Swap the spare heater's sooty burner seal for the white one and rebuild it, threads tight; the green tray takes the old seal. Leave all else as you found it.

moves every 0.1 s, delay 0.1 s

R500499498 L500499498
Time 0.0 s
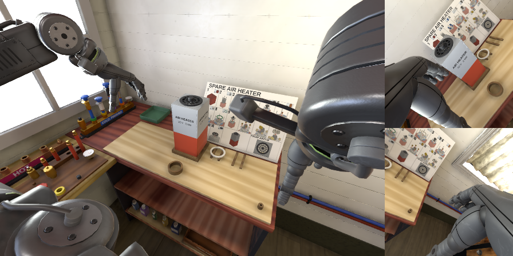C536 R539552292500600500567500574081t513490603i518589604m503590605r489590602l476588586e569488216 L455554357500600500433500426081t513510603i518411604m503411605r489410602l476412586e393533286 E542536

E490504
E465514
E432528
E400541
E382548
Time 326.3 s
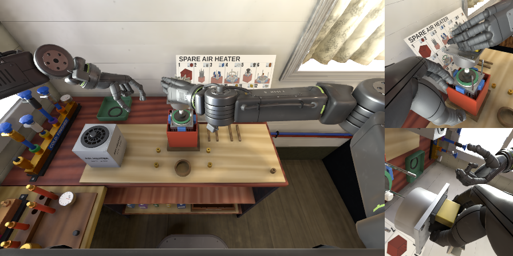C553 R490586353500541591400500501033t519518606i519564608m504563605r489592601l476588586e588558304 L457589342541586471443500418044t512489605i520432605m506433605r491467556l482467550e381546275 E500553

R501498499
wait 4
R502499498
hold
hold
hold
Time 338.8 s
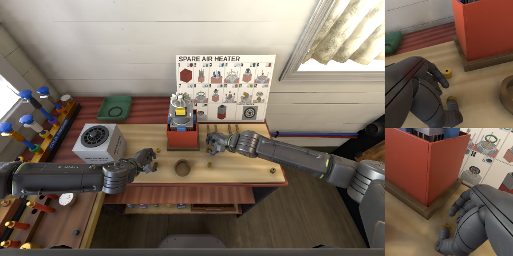C553 R516649338454588490479500598012t514522590i514557592m505536562r492534555l482533550e602592279 L464649322546588510520500402012t514478590i514443592m505464563r492467555l482467550e385576275 E500553

R501505499500501500500 L500504498
R501509498 L500509497499499500500
R500513498 L501513497
R500514498 L501514498
R500513499 L500513499
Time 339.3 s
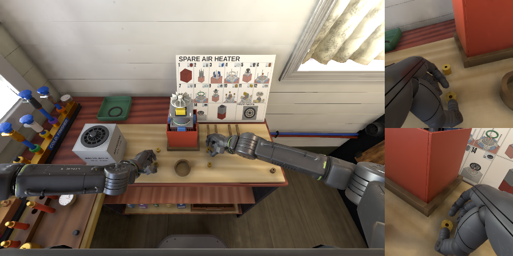C553 R516652337454588490480500598012t514522590i514557592m505536562r492534555l482533550e602593278 L465652321546588510521500402012t514478590i514443592m505464563r492467555l482467550e386578275 E500553

R500511499 L500511498
hold
R500503499 L500503499
hold
hold
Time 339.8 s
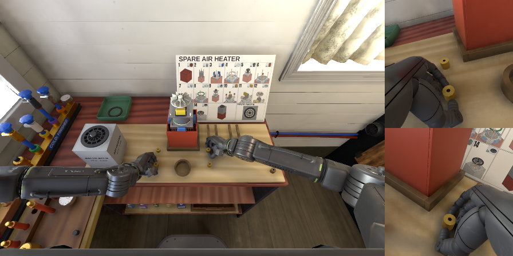C553 R516655337454588490480500598012t514522590i514557592m505536562r492534555l482533550e601595278 L465655321546588509521500402012t514478590i514443592m505464563r492467555l482467550e387580275 E500553

hold
Rt500505500i500495500 Lt500496500i500505500
hold
Ri500495500 Li501505500
Ri501495500 Lt501498500i501505500
Rt500500499i500497498 Lt500502500i500501499
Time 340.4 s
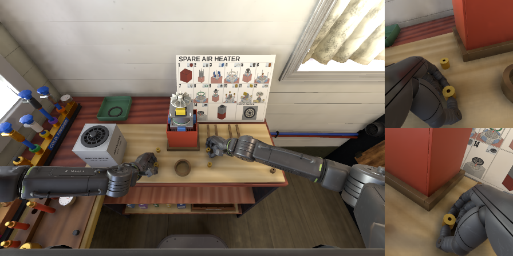C553 R516656337454588491480500598006t514526591i515553592m505536562r492534555l482533550e601595278 L465656321546588509521499402007t514475590i515447592m505464563r492467555l482467550e387580275 E500553

Rt501504497i502493496m500500498r500500498l500500498 Lt500498499i500504498m500500499l500500499
Rt501510495i502490494m500500497 Lt500493496i501508495m500500497r500500498l500500498
Rr500500497 Lt501489495i502510495
Rt501512496i501489495m500500497l501500498 Lm500500497r500500497l501500498
Rt501512495i502489495m500500497r500500498 Lt501489496i502511495m500500497l501500498
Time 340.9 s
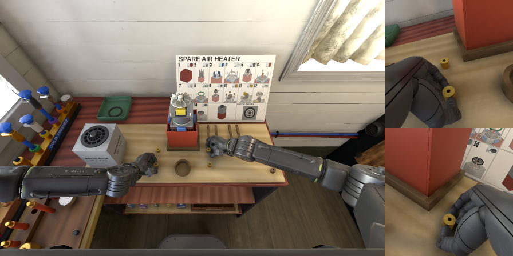C553 R516656337454588491480500598005t515526590i515551591m505536559r492533553l482533548e601595278 L465656321546588509521499402006t514474590i515449591m505463560r492467554l482467548e387580275 E500553

Rr500500498l501500498 Lr500500498
Rm500500497r500500498l500500498 Lt501489495i502512494m500500497r500500498l500500498
R500498499 L500498499r500500498l500500498
R500497499i501488493m500500498r500500498l500500498 L500497499e500497503
R500494499e502494504 L500494499m500500498r500500498l500500498e499495503
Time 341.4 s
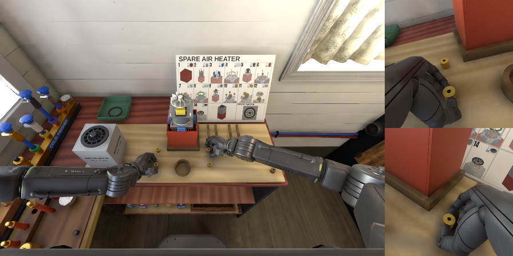C553 R516655337454588491480500598005t515526590i516551592m505536555r492533550l482533546e600595278 L464655321546588509521499402005t514474590i515449592m505463556r492467550l482467545e387580275 E500553

R500489499m500501498r500501498l500501498e503492504 L500489499e498493502
R500484499 L500484499e497492500
R500479499 L501480499m500499498r500499499l500499499e495489500
R500481499 L501481499
R500487499r499501499l500501499
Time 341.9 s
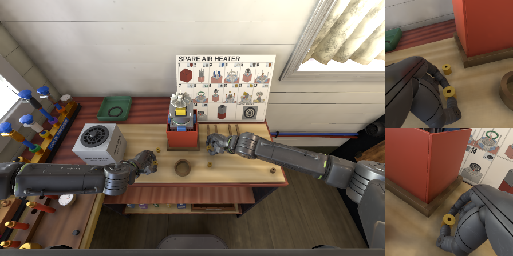C553 R516650337454588491480500598006t515526590i515551592m505537553r492534548l482534544e602592279 L465650321546588509521499402006t514474590i515449592m505463554r492467548l482466543e386577275 E500553

L500493500
Lr500499499l500499499
hold
hold
R499486504r500501499 L501487501
R498473511 L502474504r499499500
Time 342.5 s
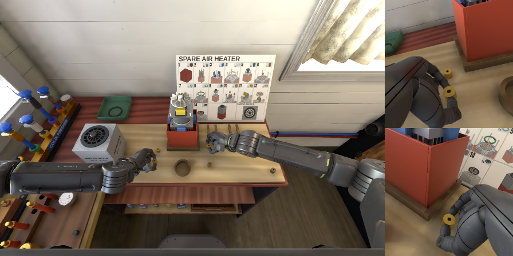C553 R516648337454588491480500598006t515526590i515551592m505537553r491535547l482535543e603591279 L465648321546588509521499402006t514474590i515449592m505462553r492465547l482465542e385575275 E500553

R497456518 L504457507
R496445523 L505446509e495474504
R494437526 L505438510e494469504
R493434529500499500500 L506435511e496469505
R493438532500494500500 L506438513500495500500e501472510
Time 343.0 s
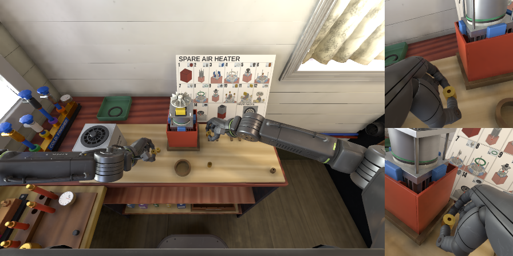C553 R515632345454588491480500598006t515526590i515551592m505537553r491536547l482535543e603584285 L466632324546588510521500402006t514474590i515449592m505462553r491464547l482465542e383568276 E500553

R493446536500487500500 L507444514500489500500
R492456541501479500500 L509453516500481500500
R491464545501473500500 L511461518500475500500e526483537
R490468545502469501500 L514468519500472500500e537464548
R488471541502469501500 L515473520500473501500e551435551
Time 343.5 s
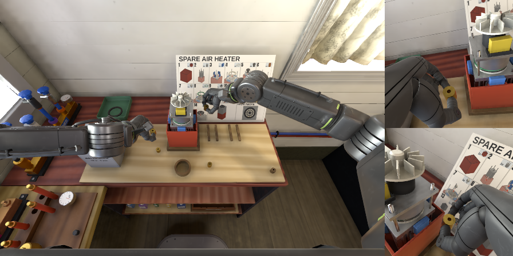C553 R512611360458589482461500592006t515526590i515551592m505537553r491536547l482535543e596572296 L469610331544588517538499407006t514474590i515449592m505462553r491464547l482465542e386559283 E500553

R482476525502474502500 L518479523501480501500e554428544
R476483506502481501500 L520485526501488502500e552439533
R474489490502489501500 L521491525e540461522
R475495481 L520496522
R479499480 L518500518
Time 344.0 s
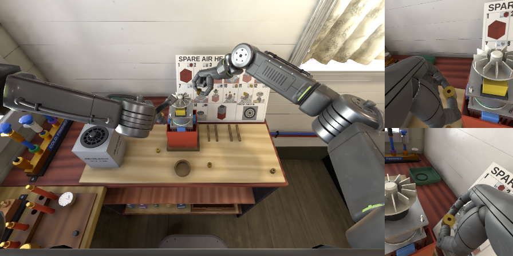C553 R505603368465589470433498574006t515526590i515551592m505537553r491536547l482535543e581569305 L476603340537589528560500420006t514474590i515449592m505462553r491464547l482465542e405537299 E500553

R483502483 L515501514
R489502488 L510502509
R494501493
hold
hold
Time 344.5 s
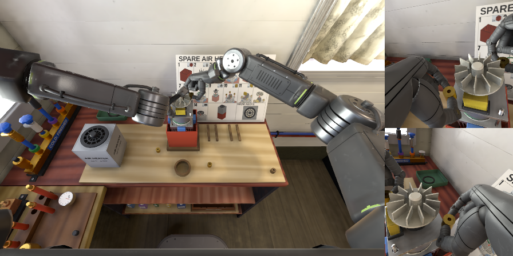C553 R498603363465589470432498574006t515526590i515551592m505537553r491536547l482535543e581569305 L481603346537589528560500420006t514474590i515449592m505462553r491464547l482465542e411535302 E500553

hold
hold
R500501498
R499502498500499500500 L500501498500500501500
R499502498
R499502498 L500502498
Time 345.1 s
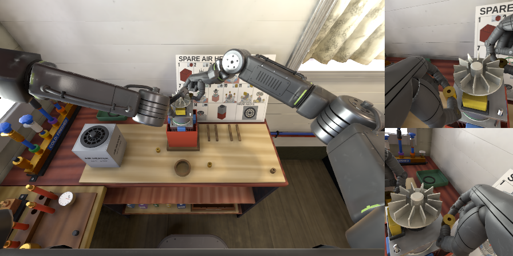C553 R498603363465589470432498573006t515526590i515551592m505537553r491536547l482535543e581569305 L482603346537589528560500420006t514474590i515449592m505462553r491464547l482465542e412536303 E500553

R500502498 L500502499
R500502498 L500503499
R500503499 L500503499
R500503499 L500503499
R500504499500502500500 L500504499500502500500
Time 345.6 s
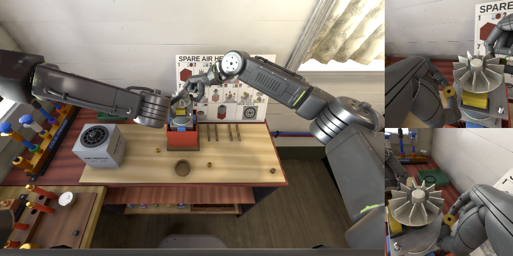C553 R498605362465589470432498573006t515526590i515551592m505537553r491536547l482535543e581570305 L482604346536589528560500420006t514474590i515449592m505462553r491464547l482465542e412536303 E500553

R501504499500505500500 L500504499500505500500
R501504498500511499500 L500504499500511500500
R501503498501519499500 L500503499501519500500e485499491
R501502498501530499500 L500502500500529500500
R501501497501537500500 L499501500501537500500
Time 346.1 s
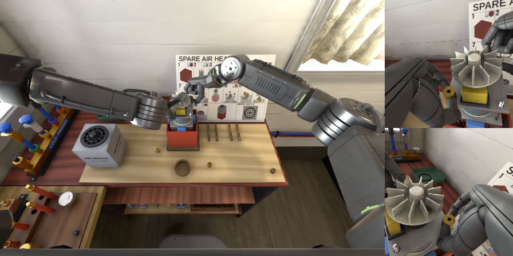C553 R498607363463589474440498580006t514526590i515551592m505537553r491536547l482535543e583570304 L482606346539589524552500414006t514474590i515449592m505462553r491464547l482465542e409537302 E500553

R500501498500530501500 L499500500500530500500
R500500498500518501500 L499500500501518500500
L500499499
hold
hold
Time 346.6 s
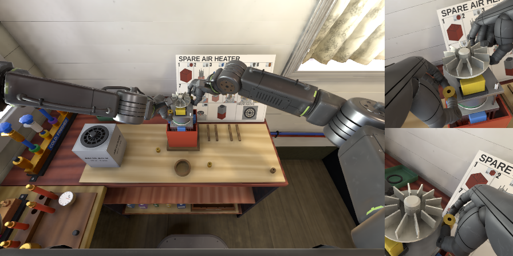C553 R498607363456589488470498595006t514526590i515551592m505537553r491536547l482535543e587569303 L482607346544589510520501402006t515474590i515449592m505462553r491464547l482465542e402537297 E500553

hold
Rt500506498i501494497 Lt500494497i501506497
Rt501500500i500499500 Lt500501500i500501500
Rt500499500i500501500 Li500499500
Rt500498500i500502500 L500500499499500500500t500502500i500498500
Rt500497500i500503500 Lt500502500i500497500
Rt500497500i500503500 Lt500503500i500497500
Rt499497500i499503500 Lt500503500i500497500
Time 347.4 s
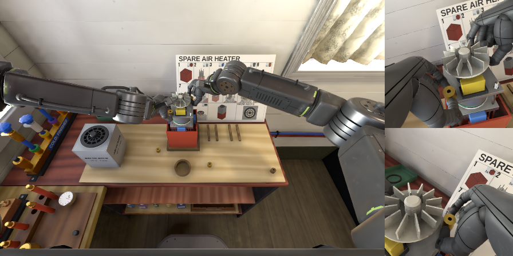C553 R498607363456589488471498596010t515523590i515553592m505537553r491536547l482535543e587569303 L482607346544589509520500402010t515477590i515447592m505462553r491464547l482465542e402537297 E500553

Rt499499500i499503500m500499504r500498502l500499501 Lt499501500i499497500m500501504r500500501l500501503
Rm500499506r500498505l500498504 Lm500501506r500501505
Rt500501500m500499507r500499504l500499503 Lm500501506r500500504l501502505
Rm500500505r500500503l501499505 Lm500500505r500501503l500501502
Rm500500504r500501504 Lm500500504r500500502l501502503
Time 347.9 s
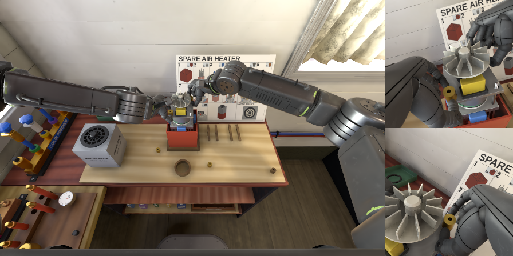C553 R498607363456589488471498596012t514522590i514557592m505536559r492534551l482533546e587569302 L482607346544589509520500402012t514478590i514443592m505464559r491465551l482467546e402537297 E500553

R500497499499500501500l501499503 L500497499500500499500e501496500
R500492498498500501500 L501492498501500498500r500500502
R500487498497500501500l500500501 L501487498l500500501
R500484498r500499501l500500501 L501485498r500500502
R500486498 L500486498
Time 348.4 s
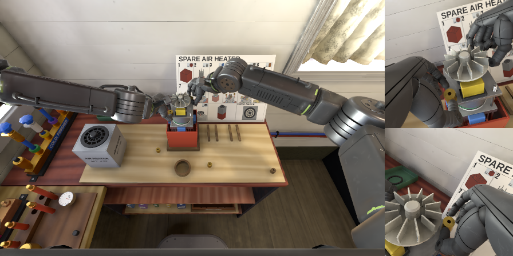C553 R498605363455588487471500596012t514522590i514557592m505536562r492535554l482533549e587568303 L482605346546588510520501402012t514478590i514443592m505464562r491466554l482468549e401536296 E500553

L500491499l500499501
Lr500501501
hold
hold
R500499499501490500500t501502500i501496499 L500499498499488500500t501497500i501503499
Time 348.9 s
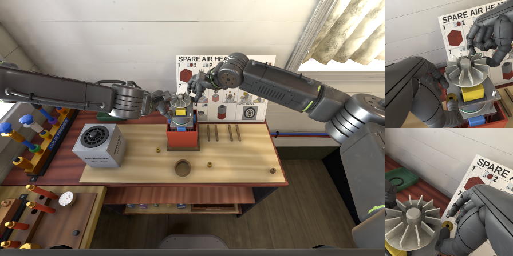C553 R498602362455588486471500596012t514522590i514557592m505536562r492534555l482532550e587566303 L482602346546588510520501402012t514478590i514443592m505464562r491466556l482467550e401534295 E500553

R500499500501479499500t501505500i501494499 L501499498499476501500t501495500i501506499e520499514
R500499500501471498500 L501499497499466501500
R501498501501468498500i500495500 L502499498499462502500t500497500i500505500e538498523
R500498500501467499500 L502499498499460502500e543493523
R499498499501468500500 L502499498499462502500t500499500e550482520
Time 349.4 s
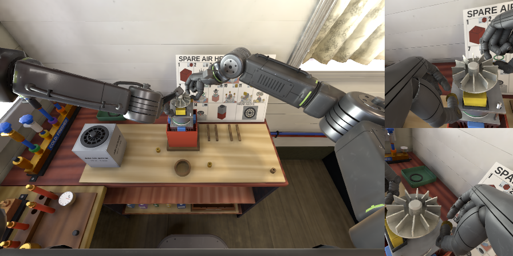C553 R498602362464589474443501582004t515527590i515550591m505536562r492534555l482532550e584566304 L482601346539589523553499415004t515473590i515449591m505464562r491466556l482467550e408533300 E500553

R499499498501476500500t499502500i500499500 L501499498500472502500t500498500
Rt500502500 Li500501500e526487507
R500499498 Lt500501500
Rt500500499i500498499 Lt500497498i501505498r500500499
Rt500504497i501494497m500500499r500500499l500501499 Lt500498500i500501500r501500500
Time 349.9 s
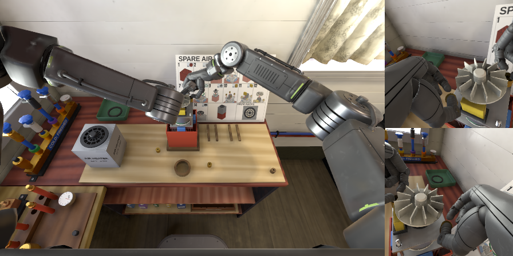C553 R498602362471590466424500565001t515529590i515549592m505536562r492534555l482532550e578568306 L482601346529590533576500435002t515472590i515451592m505464562r491466556l482467550e421528305 E500553

Rt500501500i500499500m500501500r500500501l500501500 Lt500496499i500503499r500500499
R500504499t501504499i501496499m500500499r500500499l500500499 L500504499t500500501i500498501r500500501e503500501
R500512500501501500500t500499502i499503502m500500501r500500501l500500501 L500512498e506502503
R500515500501512499500 L500515498500511500500t500501501e495501499
R501512499501531498500 L499511499499529500500e473507491
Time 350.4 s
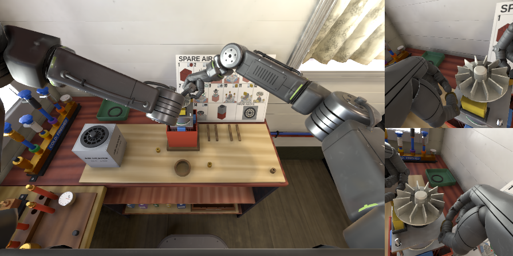C553 R498604362471590467425500566000t515532589i516546591m506536562r492534555l482533550e578568306 L482603346529590533575500434000t515470590i516452591m505464562r492466556l482467550e422528305 E500553

R501509497500549499500i499503501e526497490 L499509500499547500500e445521481
R500509496500560500500t498498502i499503502e519513488 L498508501499559500500t498501501r500500499e433529472
R500507497500564502500i499504503e505523492 L498507501500563500500t499497499i500504499m500500499r500500498l501500499e440525470
R500500498501550502500t498496503e497519497 L499500501501549500500t499493497i501508498m500500497r500500497l501500498e458516475
R500493500501529502500t499499502i500501502 L499492500501527500500t500488494i502512495
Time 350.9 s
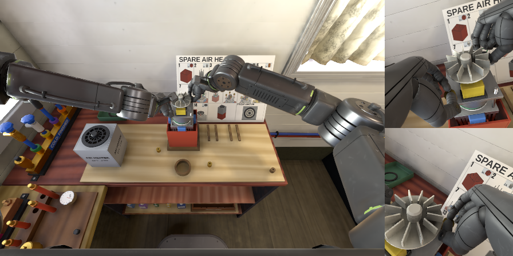C552 R498604364459591492483501599000t515533588i516548589m506536562r492534556l482533550e585570305 L482605347543590508519499402000t517468588i516451589m505464562r492466555l482467549e405534299 E500553

R500492500500493501500t500503500i500497500m500500498r500500498l501500498 L500490499501492500500t500488494i502512495m500500497r500500497l501500498
R500493500499461500500t501507497i501494497m500500497 L501490498501463500500t500492496i501508497m500500497l501500498e519503515
R501494500500441500500t500498501i500501501m499500500r500500501l501500500 L502494496500443500500t498505503i499495504m500500503r500500502l500500502e543499529
R501494502500433502500m500500502r500500501l500500501 L503496496501435500500i499495503r500500502e567485535
R500499502501443504500m500500502 L503503497502445500500e570474529
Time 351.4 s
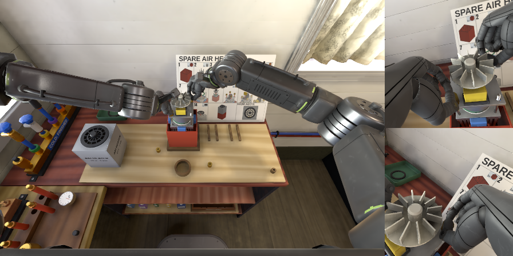C553 R498603362464591480458503590000t515534589i516547590m505536561r492534555l483533549e585569304 L482602346539590518544499410000t515466589i517455590m505464559r492467553l482467548e405535298 E500553

R498508501501464504500 L501511498502465501500r500500501e555479519
R499512499501496502500 L499513499502495501500m500500501r500500501e519489505
R500510497501528500500 L498509499501526500500t500501500e477504491
R500510495500551499500e525508487 L497509500499549500500e443522478
R499509495500564500500e517515488 L497508501499562500500e433527470
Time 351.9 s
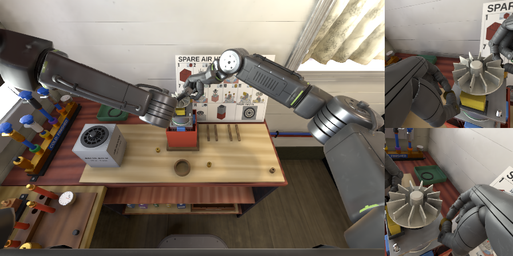C553 R498604364466590473440501580000t515531589i516549590m505536562r492534555l482533550e579570306 L482604347534590528562500422000t516469589i516451590m505464562r492467555l482467550e419529305 E500553

R498506496501564501500t499498502i499499502 L497505501500562500500t498502502i499500502e444522470
R498498498502546502500 L498497501501545500500i499500503e463513477
R498492499502519502500t499497503i499498503 L498492500501518500500t497502503
R498493499500483501500t498497503 L499491499501483500500t496502502i499500503
R498493499500454500500t499498503i499500502 L500493497501456500500e524503519
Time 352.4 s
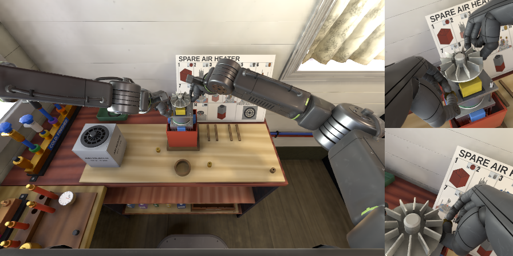C553 R498603363457590498496501600000t514530590i515548592m505536562r492534555l482533550e584573303 L482603346543590503507499400000t515470591i515451592m505464562r492467555l482467550e400534295 E500553

R500494500500438501500t500500501 L502495496501440500500t500500499i500500499e545501531
R501495501501434502500i500500499 L504498496501436500500t501499499e569480534
R501502502501449504500t500501499 L503505497502451500500e566478527
R499510501502472504500t500501499 L501512499502473501500e544484516
R500512499501507501500 L498512499501506501500e505494500
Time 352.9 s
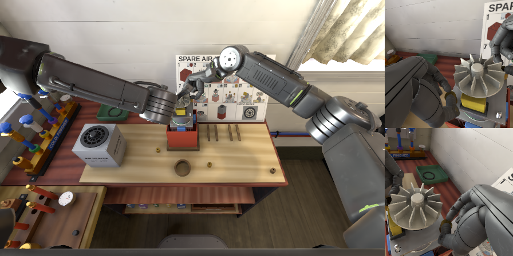C553 R498603363470590468429502571000t514530591i515548592m505536562r492534555l482533550e579570305 L482603346531590530571499430000t514470590i515451592m505464562r492467555l482467550e416532304 E500553

R499511496501537499500e521509489 L497509499500535500500e466506486
R499510496500558499500e523514486 L497509501499556500500e439521474
R498510496500568500500i500500501 L497508502499567500500t499501502i500501502e436521468
R498503497501559502500 L498502502500557500500t498501502e451517472
R498495498502538502500t499499502i500500502 L498494501501537500500
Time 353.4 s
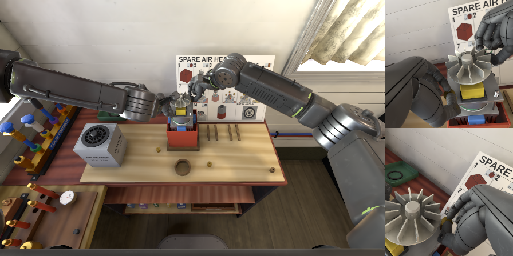C552 R498604364460591489478502597000t515531589i516549590m505536562r492534555l482533550e583573304 L482604347542590510525499403000t516469589i516451590m505464562r492467555l482467550e406533301 E500553

R498492500501503502500i499500503 L499492500501503500500t497501502i499500503
R498493500500468501500t499498502i499500502 L500492499501470500500t497501502i499500503
R499494500500443500500t500499502 L501494497501445500500i500500501
R500494500501431501500t501500500 L504496495501434500500t500500499i500500499e561492535
R500498501501439503500 L503501496502441500500e571477531
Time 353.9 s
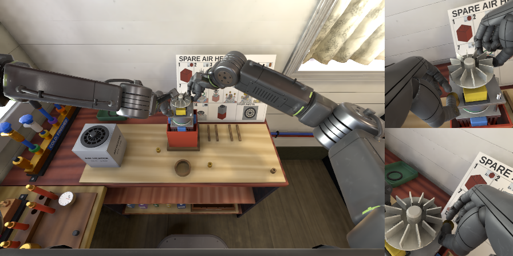C553 R498603362463591481461503592001t514529591i515549593m505536562r492534555l482533550e584573303 L482602346540590516541498409001t513471592i515451593m505464562r492467555l482467550e404535298 E500553

R500507501501460504500i500500499 L502509498502461501500t501500499e557480522
R500512499501493503500 L499513499502493501500t501500500e523490507
R500511497501527500500e518508490 L498510499501526501500e480500491
R500510495501553499500t499500500e525515485 L498509500499551500500e446518477
R499509495501567499500e516519487 L498508501499565501500e435522469
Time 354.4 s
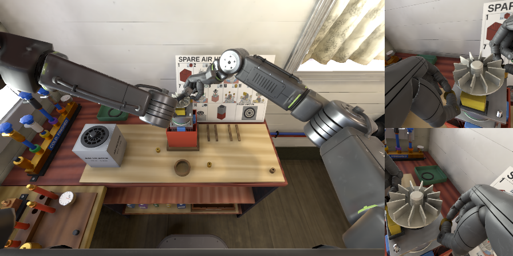C553 R498604364467590473439501579000t516531589i515549590m505536562r492534555l482533550e579573306 L482604347534590528562500422000t516469589i515451590m505464562r492467555l482467550e418530305 E500553

R498505496501564501500t498499502e503519492 L498505501500562500500t498501502e444520470
R498497498502545503500i500498503e497510498 L498497501501544500500t497501502e464511477
R498492499502515503500 L499492500501515500500i500500503
R498493500500478501500t499498503i500499503 L500492499501479500500e505505506
R499494500500450500500 L501493497501452500500t498501501e531504523
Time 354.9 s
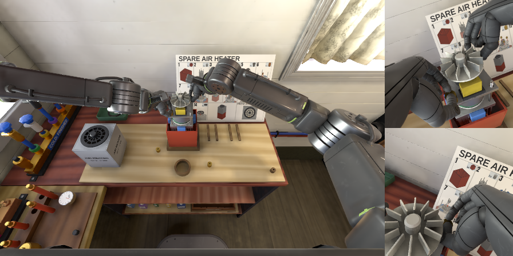C553 R498603363457590497495501600000t514530590i515548592m505536562r492534555l482533550e582577302 L482603346543590503508499400000t514470591i515451592m505464562r492467555l482467550e400534295 E500553

R500494500500434501500i500501500 L502495496501436500500e553499534
R501497500501434503500t501500500 L503499496501437500500t501500499i500500499e571478533
R500504501501453504500 L502507498502455500500t501500499e561479524
R499511499502481503500t501501499i500500499 L500513499502482501500e536487512
R500511498502518501500e512509493 L498511500501516501500e493496496
